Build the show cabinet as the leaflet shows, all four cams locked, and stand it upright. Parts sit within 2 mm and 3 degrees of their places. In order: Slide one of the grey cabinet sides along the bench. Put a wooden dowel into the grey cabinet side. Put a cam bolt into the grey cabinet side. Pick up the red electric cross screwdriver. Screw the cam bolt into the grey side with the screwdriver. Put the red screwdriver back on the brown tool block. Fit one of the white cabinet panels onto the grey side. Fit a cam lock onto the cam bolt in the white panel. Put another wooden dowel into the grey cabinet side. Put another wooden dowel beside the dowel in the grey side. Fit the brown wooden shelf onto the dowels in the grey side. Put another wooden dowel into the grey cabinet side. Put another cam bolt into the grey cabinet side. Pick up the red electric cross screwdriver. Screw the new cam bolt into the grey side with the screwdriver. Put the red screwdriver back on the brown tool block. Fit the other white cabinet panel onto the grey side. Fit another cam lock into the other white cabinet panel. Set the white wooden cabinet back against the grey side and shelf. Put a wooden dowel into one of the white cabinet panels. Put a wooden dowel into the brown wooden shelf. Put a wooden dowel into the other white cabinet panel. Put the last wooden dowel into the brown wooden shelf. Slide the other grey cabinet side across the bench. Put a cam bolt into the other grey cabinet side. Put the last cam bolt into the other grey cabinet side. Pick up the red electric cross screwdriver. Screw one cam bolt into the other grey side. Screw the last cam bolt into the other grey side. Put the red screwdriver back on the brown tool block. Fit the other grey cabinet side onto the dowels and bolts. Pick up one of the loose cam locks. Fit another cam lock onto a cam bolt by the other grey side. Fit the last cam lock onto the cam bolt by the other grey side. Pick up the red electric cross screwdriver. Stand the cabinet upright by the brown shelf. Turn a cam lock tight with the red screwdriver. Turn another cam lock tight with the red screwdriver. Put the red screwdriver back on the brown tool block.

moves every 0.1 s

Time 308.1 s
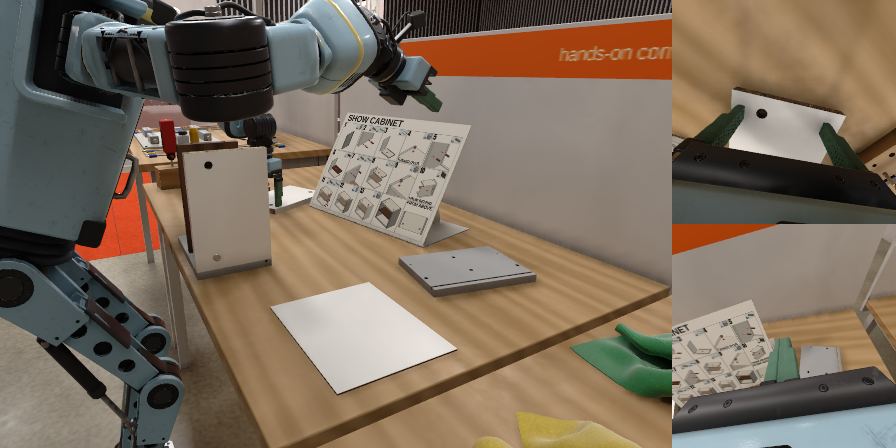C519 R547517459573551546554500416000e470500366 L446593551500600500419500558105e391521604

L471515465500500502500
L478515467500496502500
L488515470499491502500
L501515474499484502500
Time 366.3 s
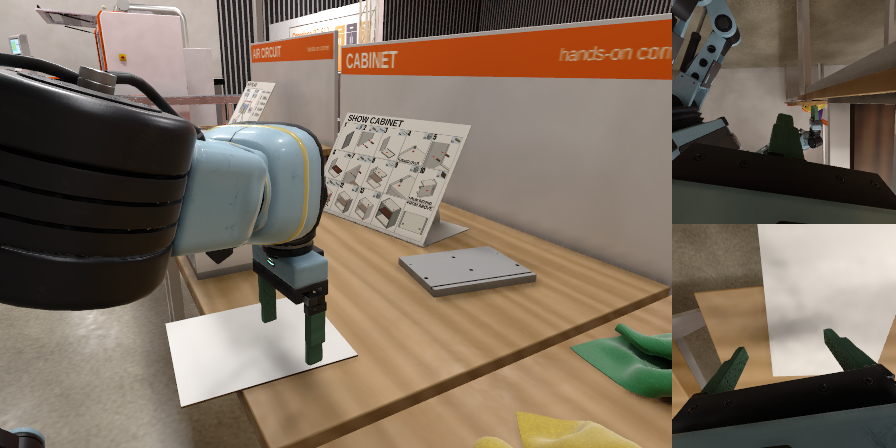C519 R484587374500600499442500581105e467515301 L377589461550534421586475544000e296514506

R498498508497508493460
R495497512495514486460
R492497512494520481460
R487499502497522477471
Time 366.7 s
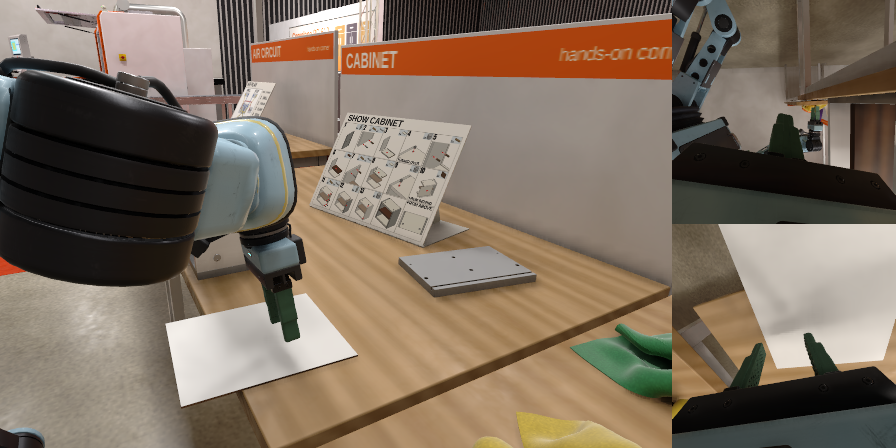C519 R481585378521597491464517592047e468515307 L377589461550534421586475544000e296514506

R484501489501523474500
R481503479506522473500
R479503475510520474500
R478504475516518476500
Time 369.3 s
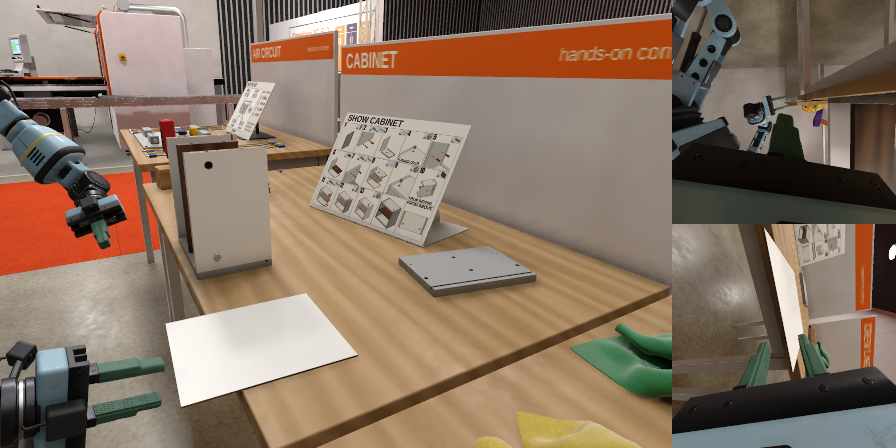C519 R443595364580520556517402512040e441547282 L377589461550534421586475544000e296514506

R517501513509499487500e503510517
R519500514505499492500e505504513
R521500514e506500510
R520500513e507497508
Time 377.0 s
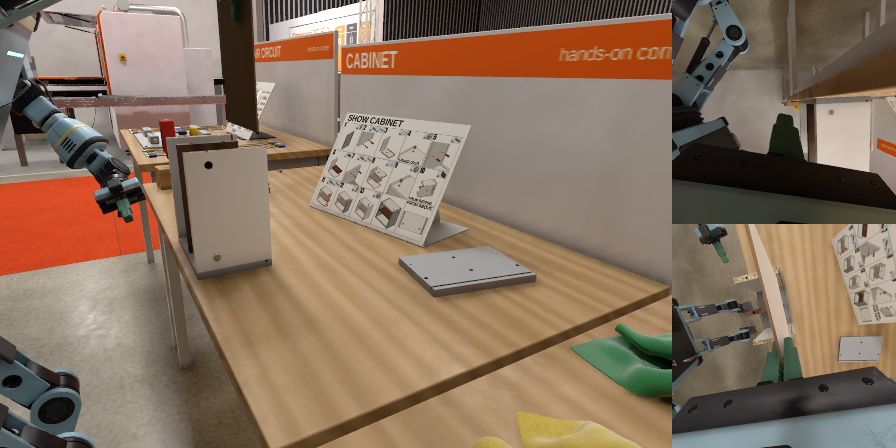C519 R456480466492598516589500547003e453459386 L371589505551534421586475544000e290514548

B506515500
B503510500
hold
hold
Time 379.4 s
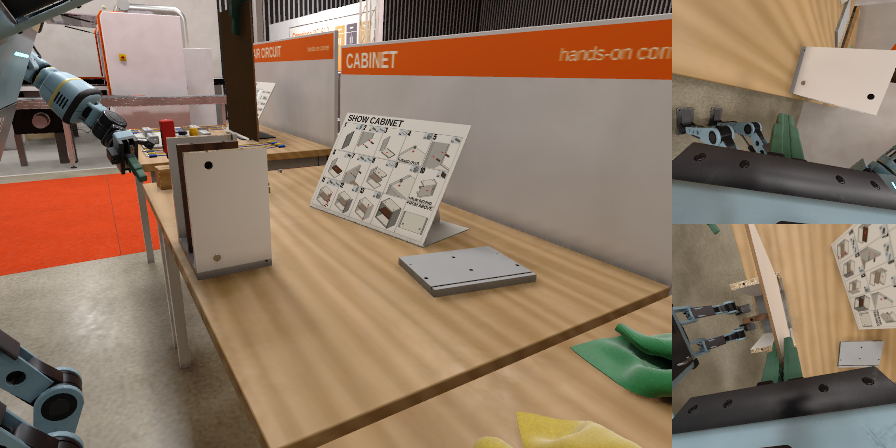C519 R455486469493598517588499547003e454461389 L374568527561554442526418450000e284487553

L504483516526510483500e485489491
L504483516527509484500e485490490
L504484516527509485500e485491490
L504484515528510486500e486492490
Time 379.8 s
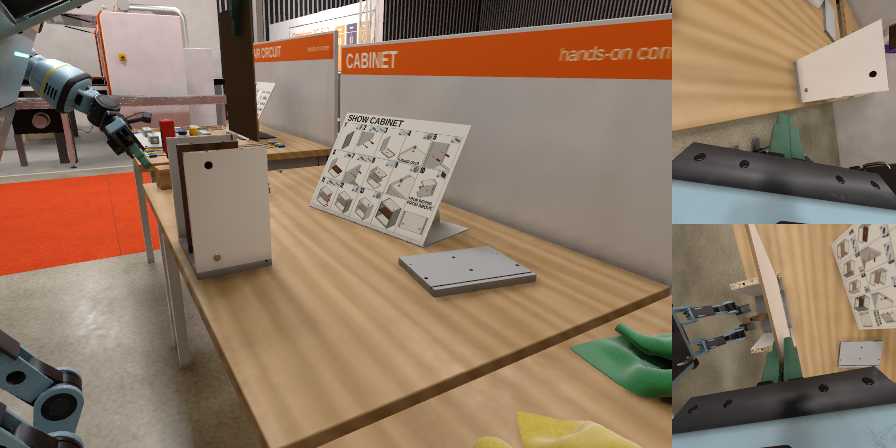C519 R455486469493598517588499547003e454462389 L376561534567561457500442419000e278483548

L504482516529510487500e488488490
L503483516528510489500
L503483516528509490500
L504484515526509491500
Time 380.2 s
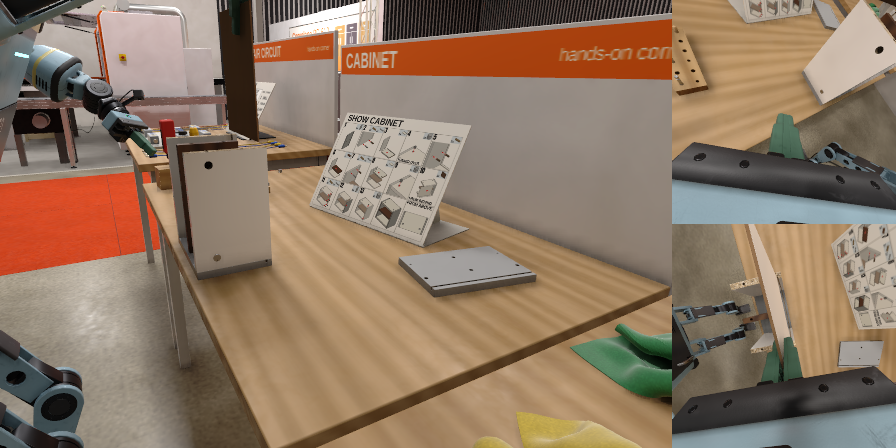C519 R455485469493598517588498547003e454462389 L377553541572565474480483404000e273478544

L503488511520507493500
L501493506513504496500
L500496504506501498500
hold
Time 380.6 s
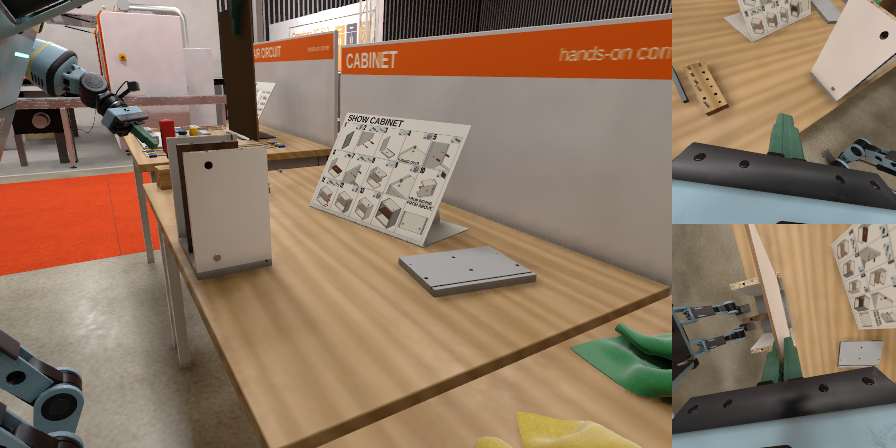C519 R455485469493598517588498547003e454461389 L378550544574565481475500403000e272475542

L501500500500500500500
hold
hold
hold
R501503503
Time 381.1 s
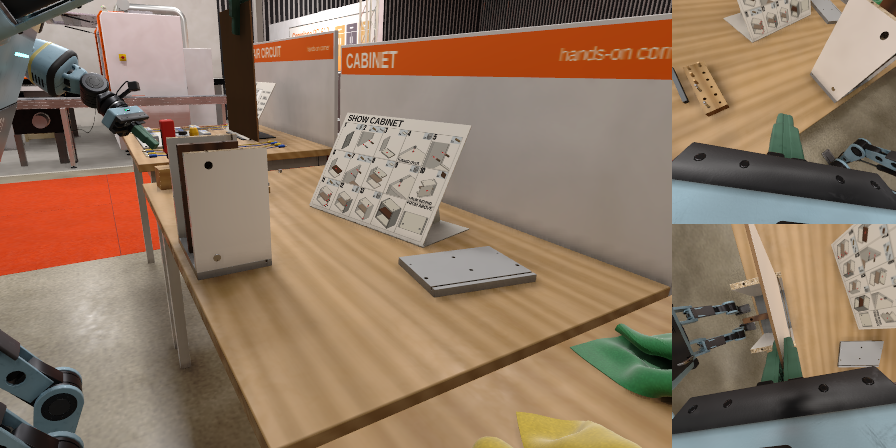C519 R455485469493598517588498547003e454462389 L378550544574565481475500403000e272475542

R501506506499501501500
R501505505
hold
hold
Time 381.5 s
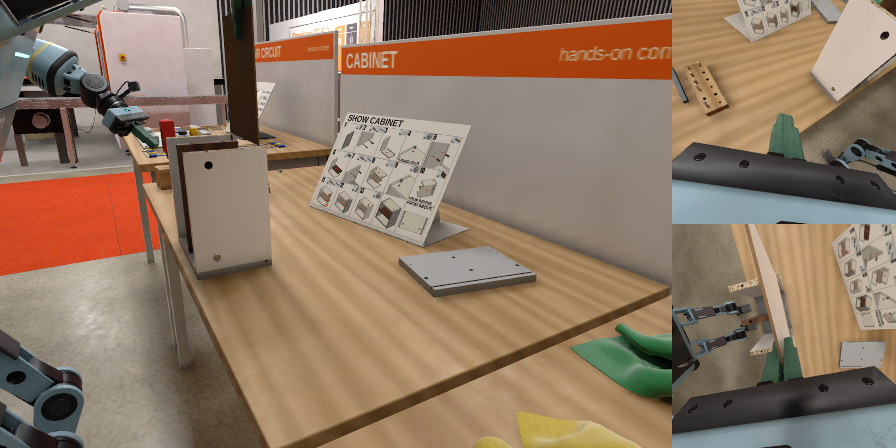C519 R455487471492598516589500546003e454462391 L378551544574565480475500403000e272475543

hold
hold
hold
R500502500
R499504499
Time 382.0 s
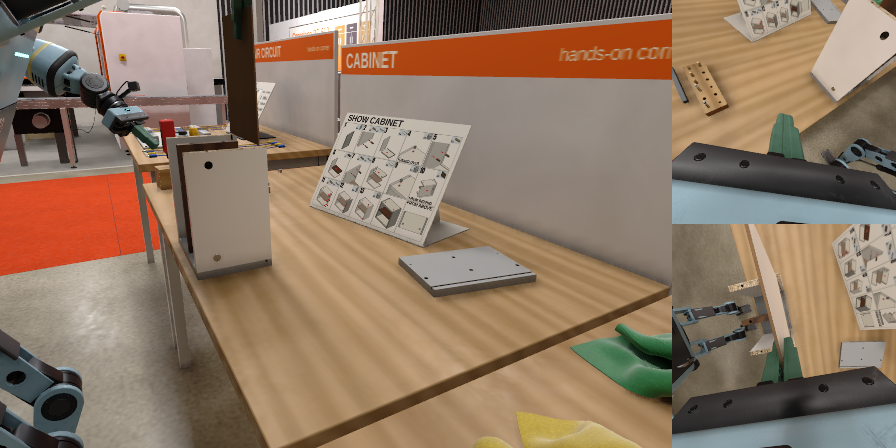C519 R455487471492598516589500546003e454462391 L378551543574565480475500403000e272475543

R500506499
R500506500
hold
hold
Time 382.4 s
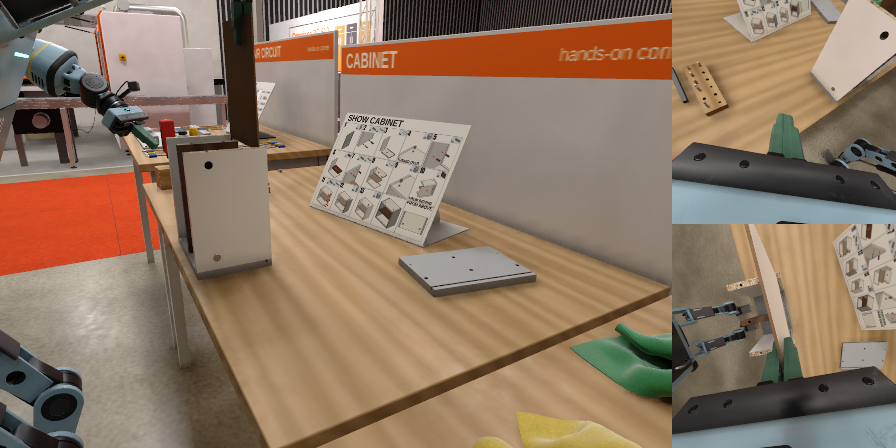C519 R455490470492598516589500546003e455464390 L378551543574565480475500403000e272475542

hold
hold
hold
hold
R500511500
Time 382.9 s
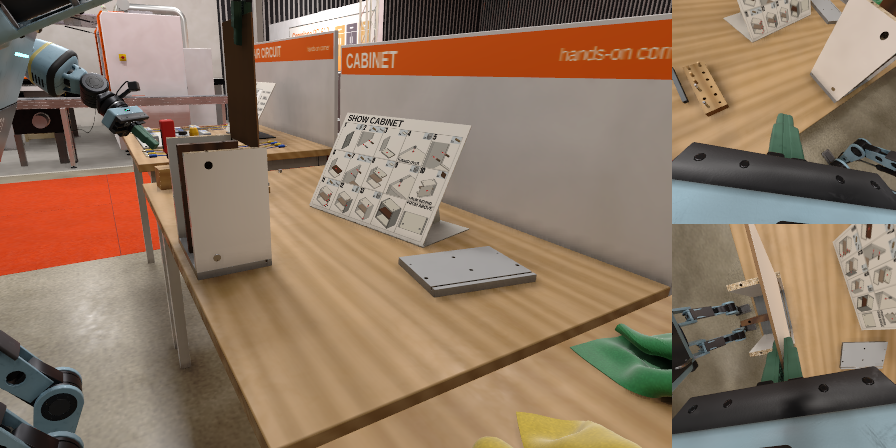C519 R455490471492598516589500546003e455464390 L378551543574565480475500403000e272475542

R500523500
R500533500e507513493
R500535500 L500500500
R500537500
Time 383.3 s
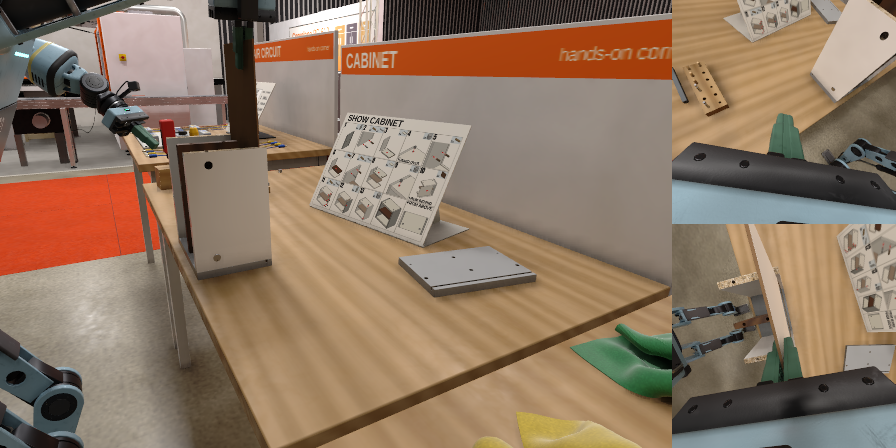C519 R455500471493598516589499546003e458469388 L378550543574565480475500403000e272475543

R500537500
R500537500
R500537500
R500537500e504515497
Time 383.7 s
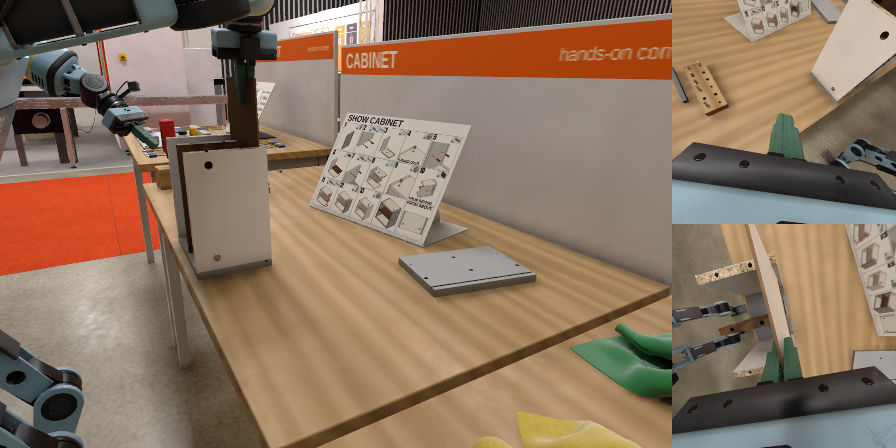C519 R455519471492598516589500546003e461478386 L378551543574565480475500403000e272475542

R500537500
R500536500
R500537500
R500535500
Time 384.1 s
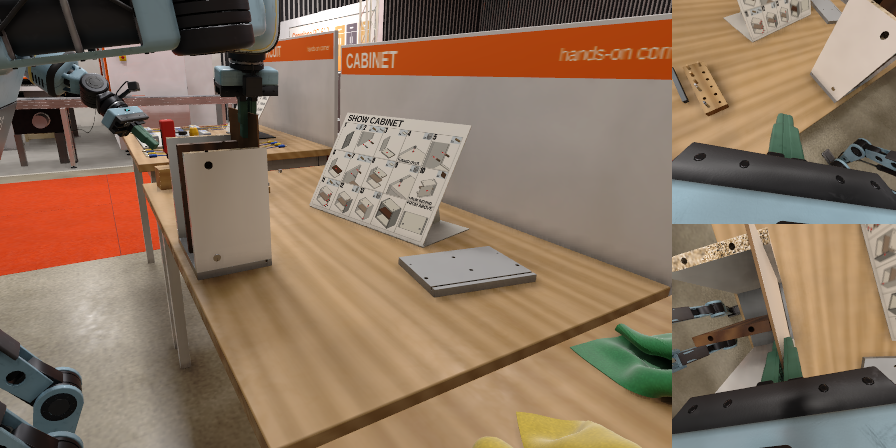C519 R455535471492598516589500546003e462486385 L378551543574565480475500403000e272475543

R500532499
R500523500
R500514500
R500509500e500500501
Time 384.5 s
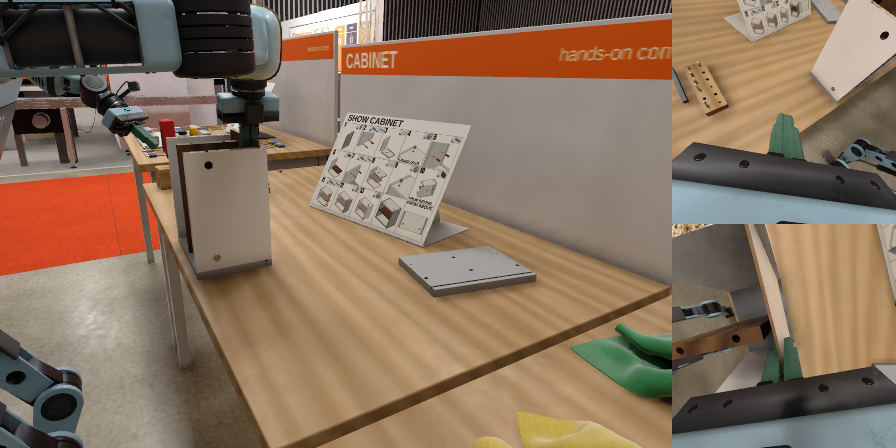C519 R455545471492598516589500546003e463492385 L378551543574565480475500403000e272475543

R500507500
R500503500
hold
hold
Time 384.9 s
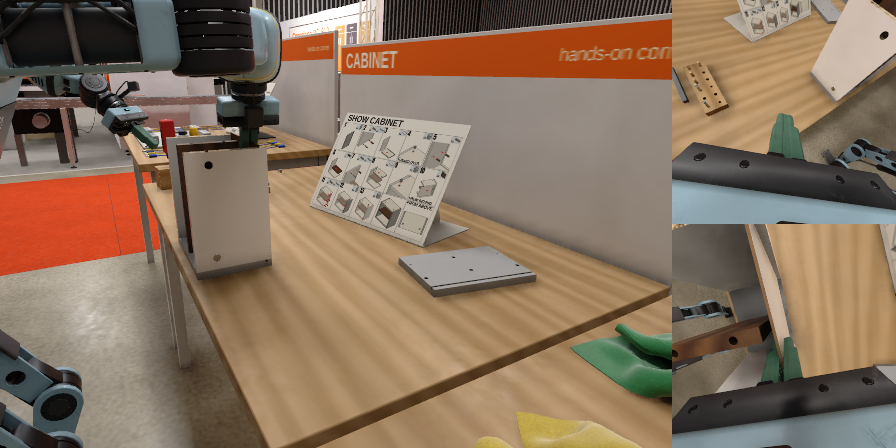C519 R455546471492598516589499546003e463491385 L378551543574565480475500403000e272475543

R500503500500500500514
R500503500500500500511
hold
R500500500
R500499500
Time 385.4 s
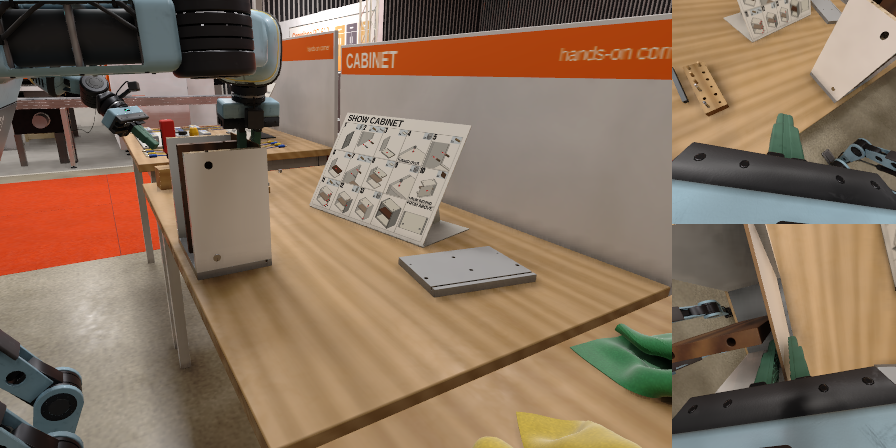C519 R455547471492598516589500546014e463491385 L378551543574565480475500403000e272475543

R500492500
R500482500
R500469500
R500461500
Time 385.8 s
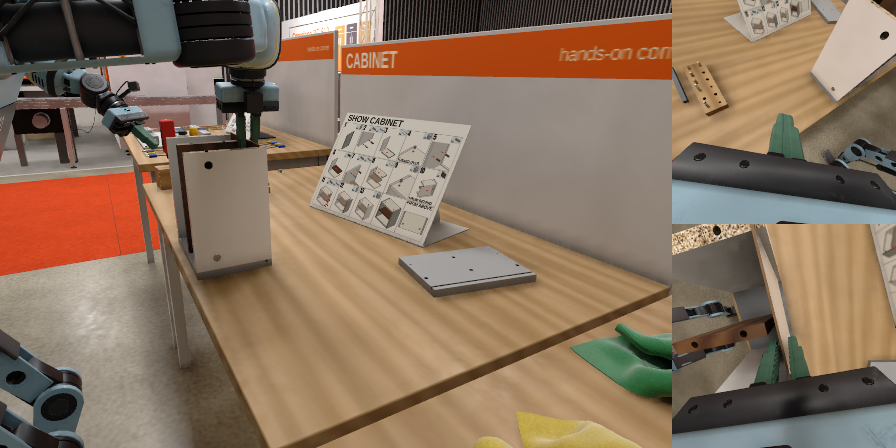C519 R455540471492598516589499546014e463488385 L378551543574565480475500403000e272475543

R500465500
R500476500
R500488500
hold
